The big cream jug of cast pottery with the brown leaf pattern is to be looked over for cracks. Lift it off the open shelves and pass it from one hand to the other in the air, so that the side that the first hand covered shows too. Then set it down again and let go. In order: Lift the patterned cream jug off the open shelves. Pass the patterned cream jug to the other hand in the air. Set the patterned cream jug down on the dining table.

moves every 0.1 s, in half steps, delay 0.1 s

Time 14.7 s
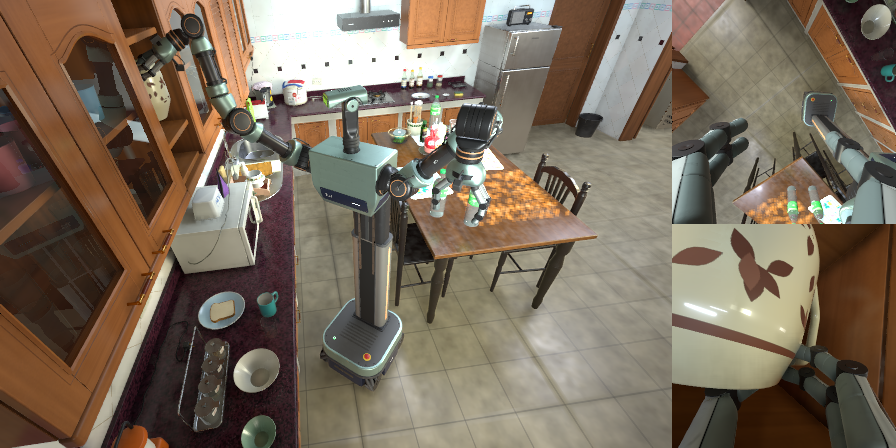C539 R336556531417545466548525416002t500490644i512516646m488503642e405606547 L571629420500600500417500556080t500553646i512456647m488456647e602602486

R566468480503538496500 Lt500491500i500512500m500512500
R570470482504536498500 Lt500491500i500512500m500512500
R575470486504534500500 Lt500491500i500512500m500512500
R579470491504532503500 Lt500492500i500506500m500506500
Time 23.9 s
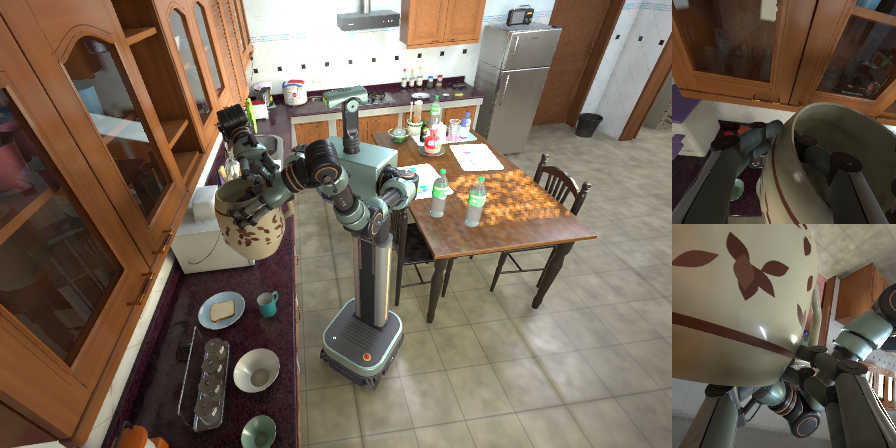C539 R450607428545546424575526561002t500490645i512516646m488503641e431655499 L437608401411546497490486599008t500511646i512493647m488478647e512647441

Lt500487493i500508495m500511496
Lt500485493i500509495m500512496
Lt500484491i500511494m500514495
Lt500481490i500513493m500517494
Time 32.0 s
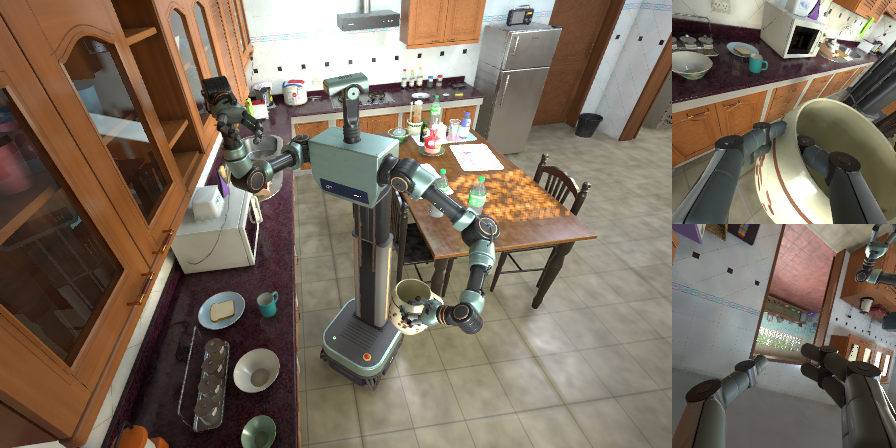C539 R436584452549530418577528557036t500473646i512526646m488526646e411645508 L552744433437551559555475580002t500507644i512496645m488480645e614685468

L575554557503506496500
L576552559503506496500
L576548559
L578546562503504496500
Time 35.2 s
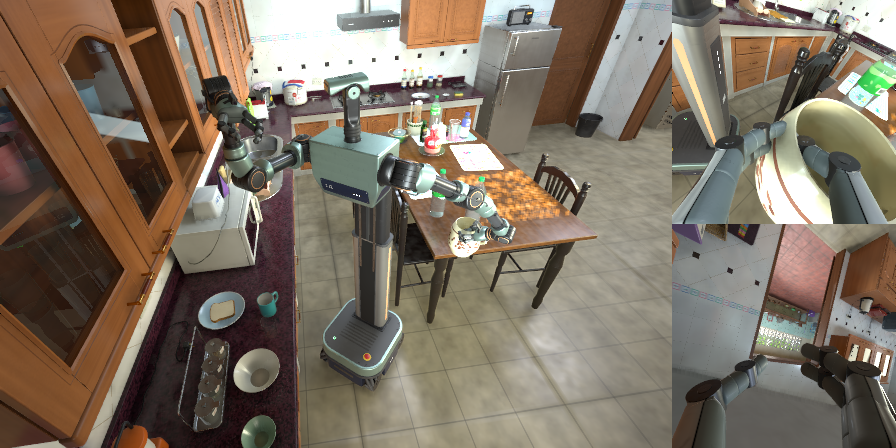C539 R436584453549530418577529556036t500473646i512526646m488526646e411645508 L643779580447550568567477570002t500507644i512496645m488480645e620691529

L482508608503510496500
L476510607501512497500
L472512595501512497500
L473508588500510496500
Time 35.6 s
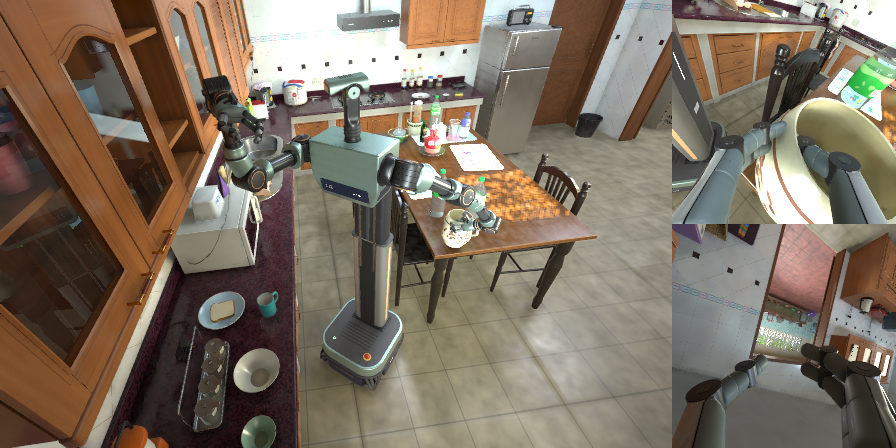C539 R436584453549530418577529556036t500473646i512526646m488526646e411645508 L637782602452551571573477565002t500507644i512496645m488480645e614694538

L478504569500508496500i500513494m500528487
L482502551500508496500
L491500533
hold
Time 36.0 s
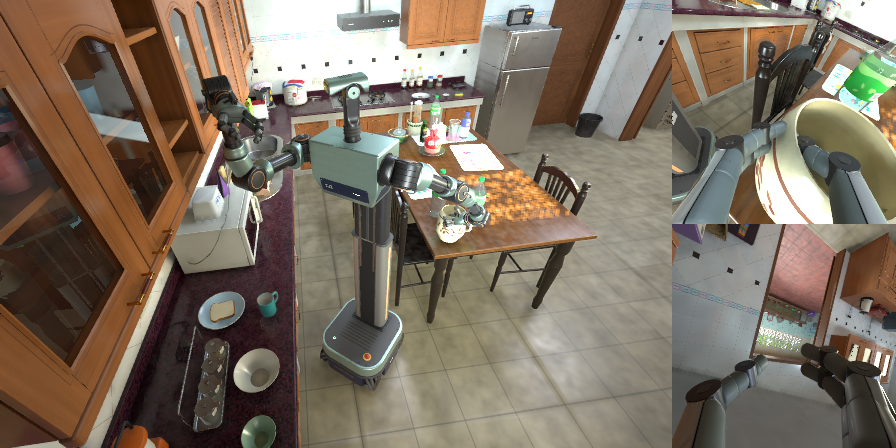C539 R436584453549530418577529556036t500473646i512526646m488526646e411645508 L634782612456553573575478562002t500507644i512496645m488480645e612693544

hold
hold
L500496500500500496500
hold
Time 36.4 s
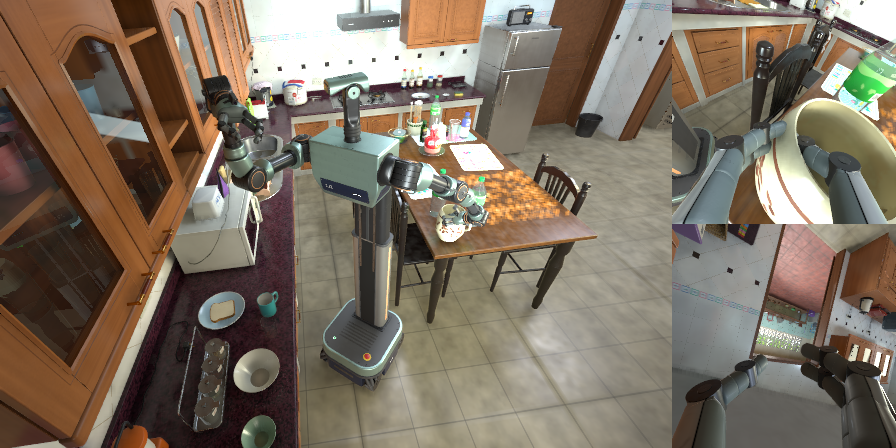C539 R436584453549530418577529556036t500473646i512526646m488526646e411645508 L634783611456553572575478562002t500507644i512496645m488480645e612693545

L501498502
R495510503e500510500 L500508500503500496500e499512498
R496526500e500526500 L500522500e500524500
R495534498e500534500 L500530500e504530503
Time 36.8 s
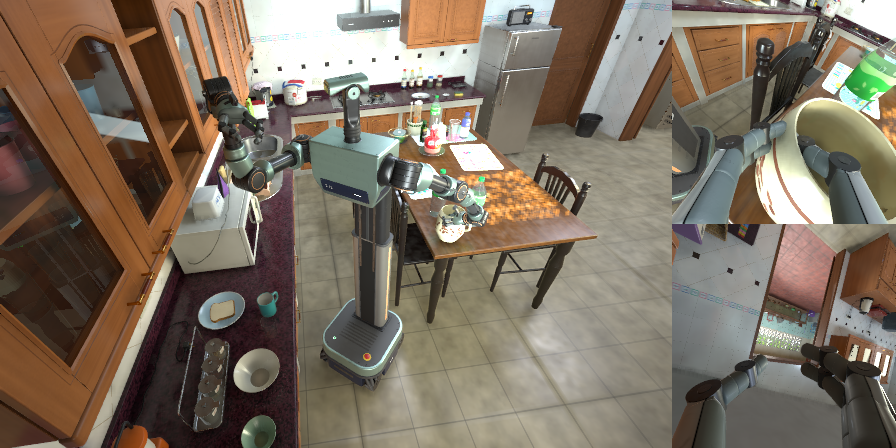C539 R436587453549530418577529556036t500473646i512526646m488526646e411648508 L634785611456553572575477562002t500507644i512496645m488480645e611695545

R497530499e500530500 L501528502e505526504
R496516502 L501512502e504518503
Le501506502
Le500502500
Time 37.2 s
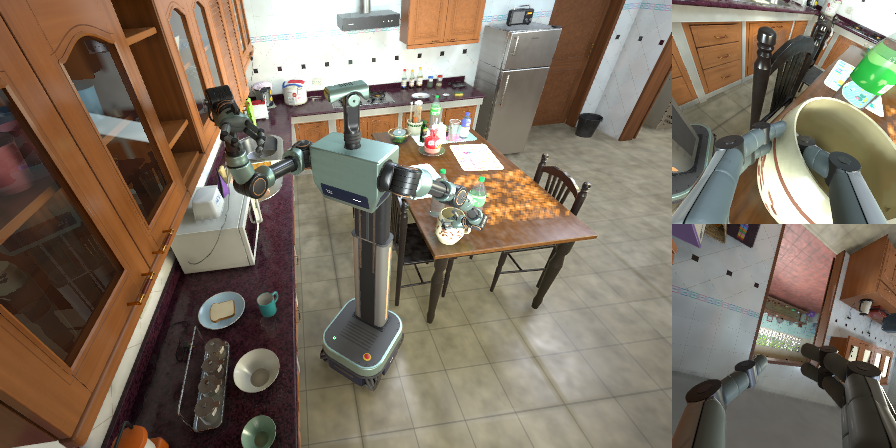C539 R436591453549530418577529556036t500473646i512526646m488526646e411652508 L634789611456553573575477562002t500507644i512496645m488481645e612699545

Le501502502
Le502498504
R497500499 Le502498504
Le502498504
L501500502500500500500t500478487i500512495m500523490e501502502
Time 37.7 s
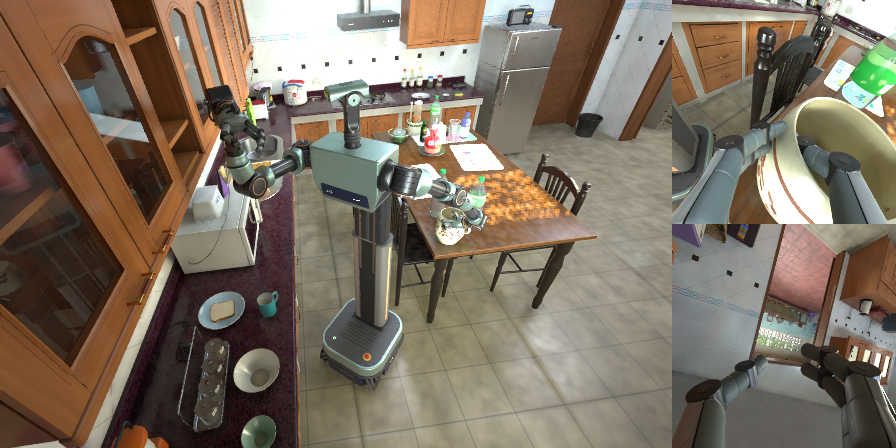C539 R436591453549530418577529556036t500473646i512526646m488526646e411652508 L634789611456553573575477562002t500507644i512496645m488481645e611699545

L501500502498500501500t500490495i500505498m500510496e500504500
L501500502498500501500t500501500i500499500m500499500
L500498500496500502500t500502500i500498500m500498500
L498500501496500502500t500503500i500497500m500497500
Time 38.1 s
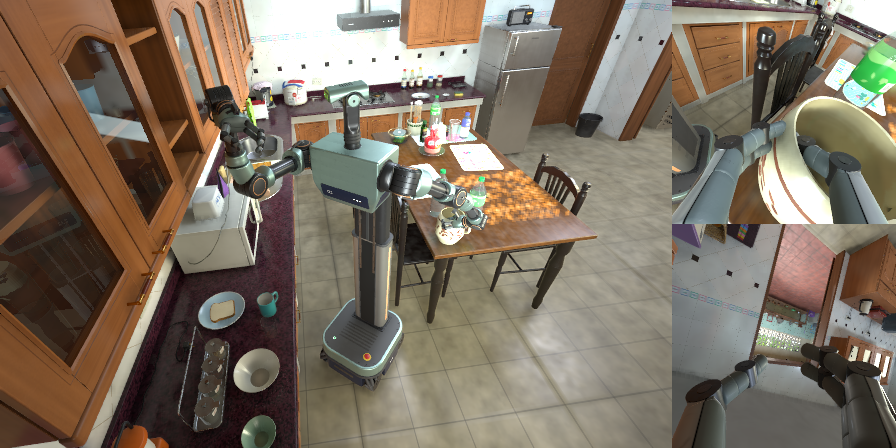C539 R436591453549530418577529556036t500473646i512526646m488526646e411652508 L634789612456554572575479562005t500509645i512495646m488479646e611701544

L498498501497500504500t500503499i500496500m500496500
L498500501497500504500t500514500i500483500m500490500
L497492504503500505500t500515501i500482501m500489501
L496478509510500506500m500494501
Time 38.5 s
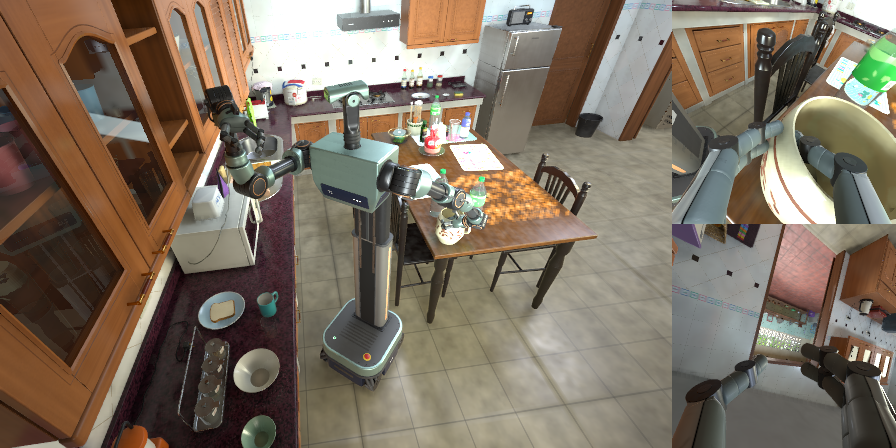C539 R436591453549530418577529556036t500473646i512526646m488526646e411652508 L634789612454554571576482563023t500518645i512485646m488473646e610703543

L500460504517500511500m500500501
L508442493524500514500m500504500
L525442463522500515500t500501500m500505500
L545446437516500509500t500501500i500499500
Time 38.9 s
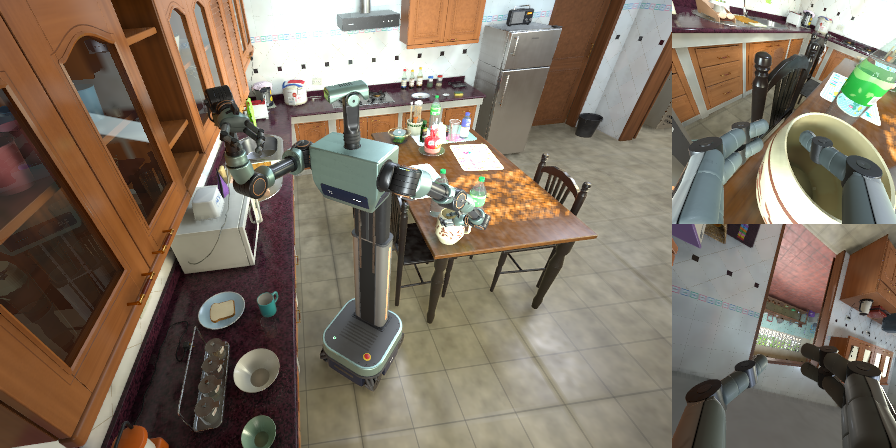C539 R436591453549530418577529556036t500473646i512526646m488526646e411652508 L636778610450537578578480559036t500526645i512475646m488472647e613701540

L551460415509500504500
L553464409506500503500
L549468407
L545468407
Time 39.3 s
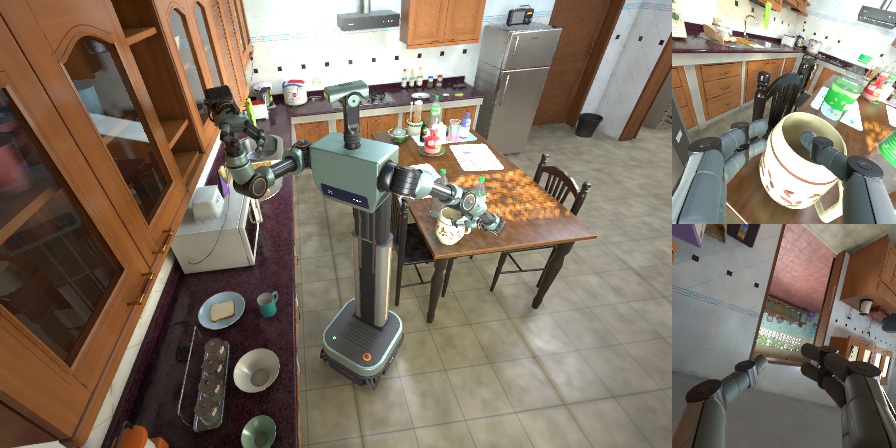C539 R436591453549530418577529556036t500473646i512526646m488526646e411652508 L647770591449532580578479558036t500527645i512474646m488474647e619699530

L540468410
L533472415
L526476431
L520480446
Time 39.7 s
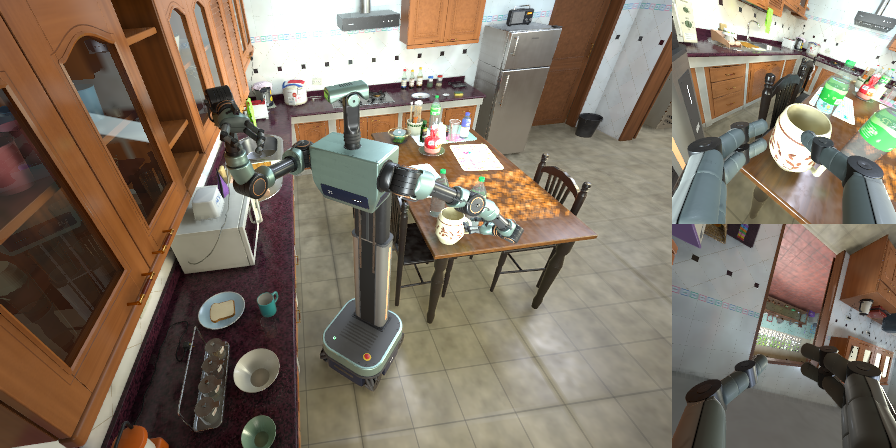C539 R436591453549530418577529556036t500473646i512526646m488526646e411652508 L655764572449532580578479558036t500527645i512474646m488474647e623696521

L509488470
hold
hold
hold
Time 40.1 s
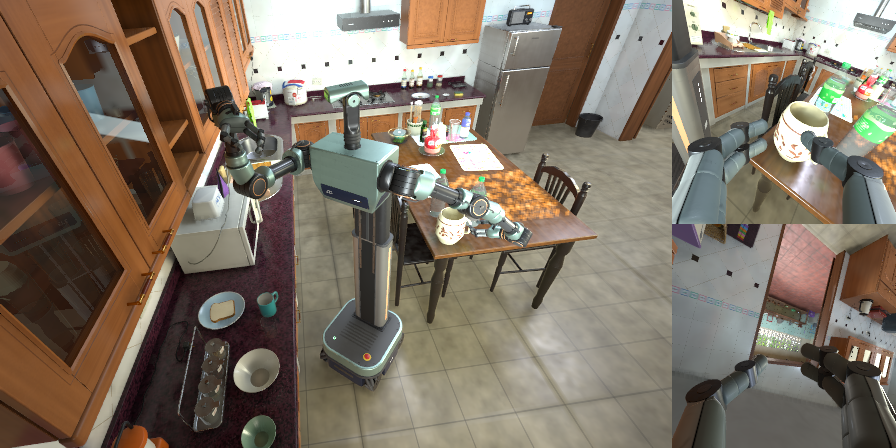C539 R436591453549530418577528557036t500473646i512526646m488526646e411652508 L657763568449532580578479558036t500527645i512474646m488474647e624695519

L499498503
hold
hold
L497500499
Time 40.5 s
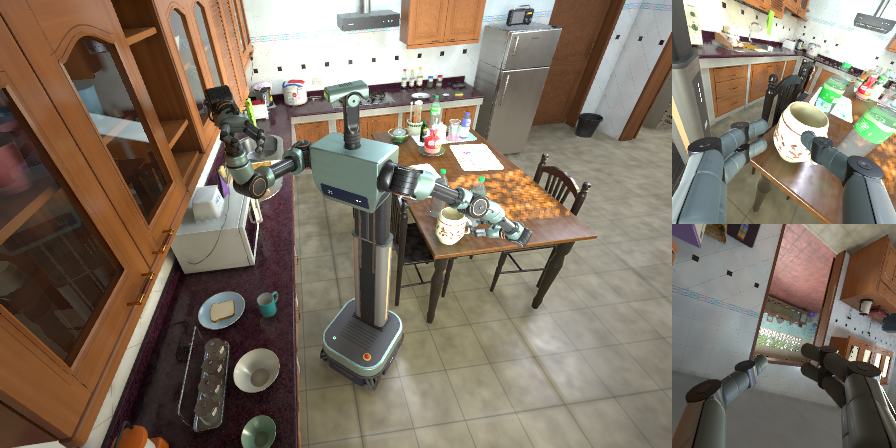C539 R436591453549530418577529556036t500473646i512526646m488526646e411652508 L657763568449532580578479559036t500527645i512474646m488474647e624695519

hold
hold
hold
hold
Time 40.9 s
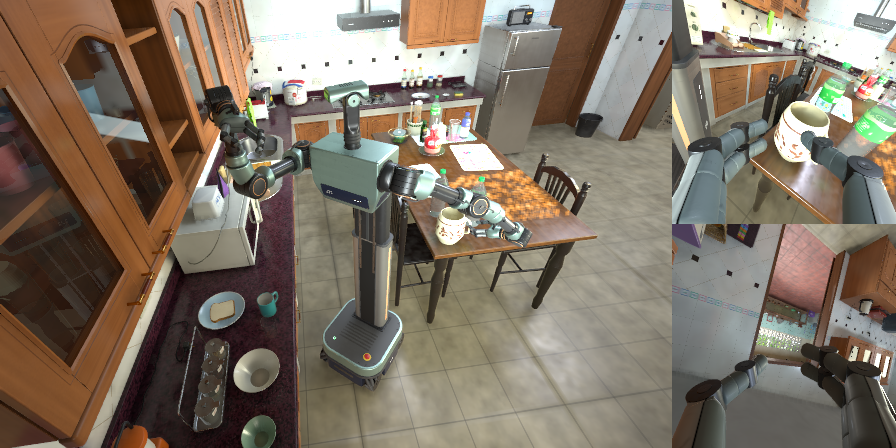C539 R436591453549530418577529556036t500473646i512526646m488526646e411652508 L656763568449532580578479559036t500527645i512474646m488474647e624695519

hold
hold
hold
hold
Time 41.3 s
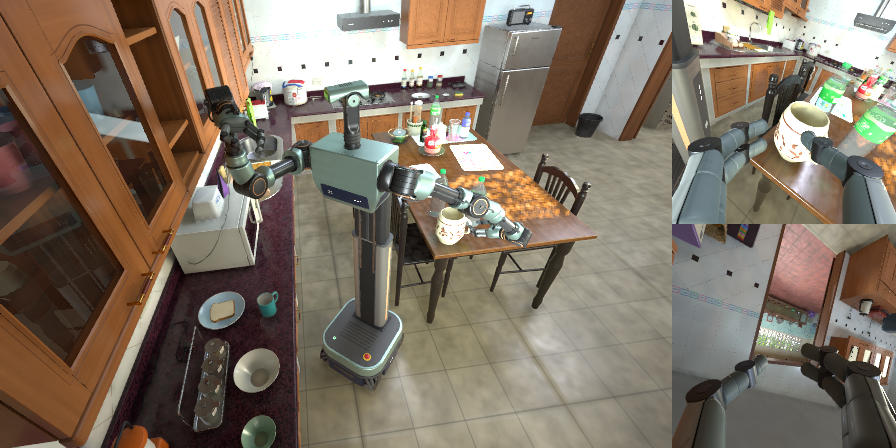C539 R436591453549530418577529556036t500473646i512526646m488526646e411652508 L656763568449532580578479559036t500527645i512474646m488474647e624695519

hold
hold
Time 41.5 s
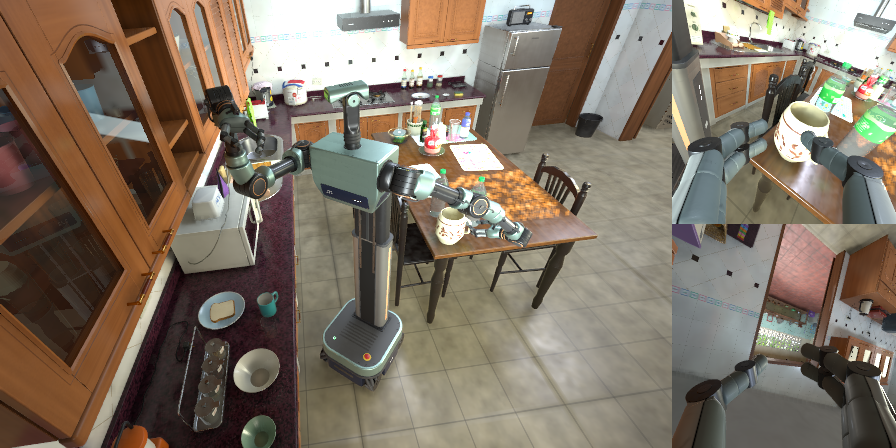C539 R436591453549530418577529556036t500473646i512526646m488526646e411652508 L656763568449532580578479559036t500527645i512474646m488474647e624695519

hold
hold
hold
hold
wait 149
done
